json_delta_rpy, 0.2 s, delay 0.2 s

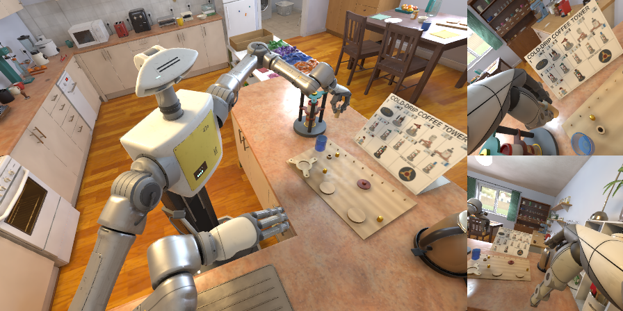R 410 -167 417, 18 61 -77, 74 43 52, 104, tips 9 -10 133, 25 112 135, 7 113 135, -11 113 131. L 501 597 269, 1 0 -100, -76 -65 -1, 12, tips 16 -36 133, 25 -64 135, 7 -65 135, -11 -46 60. Base. Camera 529 -396 927, -40 58 -71, 88 45 -13

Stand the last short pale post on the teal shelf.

{"right": {"position": {"x": -0.1, "y": 0.8, "z": 0.1}}, "left": {"position": {"x": -37.2, "y": 24.1, "z": 18.7}, "rotation": {"roll": 0.2, "pitch": 0.4, "yaw": 0.7}, "grip": 0.00, "thumb": {"thumb_x": -2.0, "thumb_y": 8.1, "thumb_z": 4.0}, "index": {"index_x": 0.2, "index_y": -4.5, "index_z": 1.8}, "middle": {"middle_x": 0.8, "middle_y": -3.9, "middle_z": 2.0}}}
